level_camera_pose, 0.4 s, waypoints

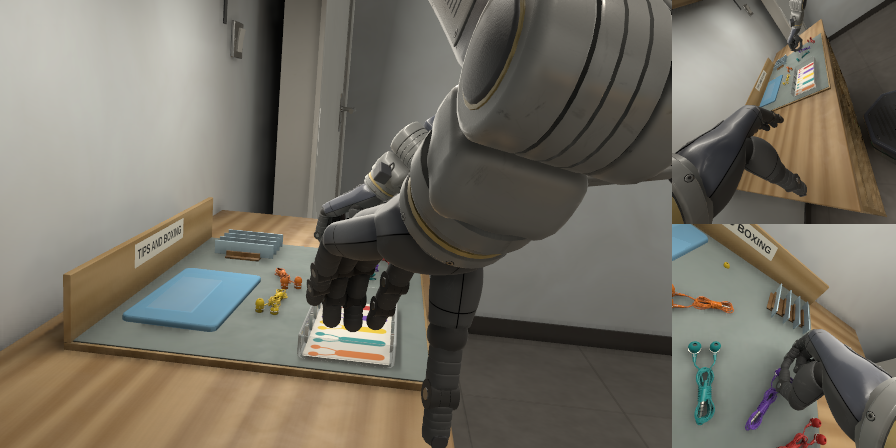R 25 289 1110, -3 100 0, -94 -3 33, 0, tips 17 41 105, 19 50 107, 7 44 67, -10 41 59, -21 40 54. L 53 168 384, -6 98 19, 30 20 -93, 96, tips 15 12 123, 21 -106 124, 4 -106 125, -13 -107 122, -28 -104 102. Base. Camera 313, 2 21 98, 100 -8 0
R506572527497600500406497533000t500500500i500500500m500500500r500500500l500500500 L513542346494598519530520407096t500500500i500500500m500500500r500500500l500500500 B500500500

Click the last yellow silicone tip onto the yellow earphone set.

R506571527497600500406497534007t500490502i498512501m500498505r500500506l500499506
